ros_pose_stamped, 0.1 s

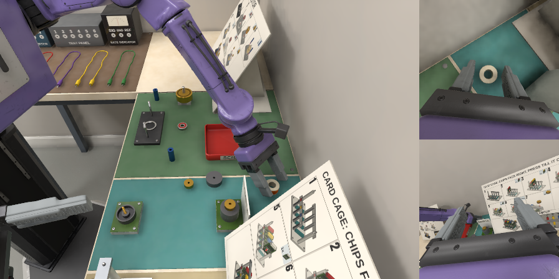R 522 -226 1109, 83 55 -8, 52 -81 -26, 94. L 711 121 830, 57 -29 -77, -46 -89 0, 54. Base. Camera 679 -286 1380, -21 66 -72, 96 29 -2
right_pose: {position: {x: 0.5224, y: -0.2257, z: 1.1092}, orientation: {x: -0.724, y: -0.120, z: -0.619, w: 0.280}}
right_gripper: {position: 0.0940}
left_pose: {position: {x: 0.7109, y: 0.1206, z: 0.8298}, orientation: {x: 0.914, y: -0.221, z: 0.331, w: 0.081}}
left_gripper: {position: 0.0537}
base: {forward: 0.0000, left: 0.0000, turn_left: 0.000}

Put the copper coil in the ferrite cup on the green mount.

right_pose: {position: {x: 0.5224, y: -0.2256, z: 1.1093}, orientation: {x: -0.724, y: -0.120, z: -0.619, w: 0.280}}
left_pose: {position: {x: 0.7111, y: 0.1205, z: 0.8295}, orientation: {x: 0.914, y: -0.221, z: 0.331, w: 0.081}}
left_gripper: {position: 0.0247}
base: {forward: 0.0001, left: 0.0000, turn_left: 0.000}
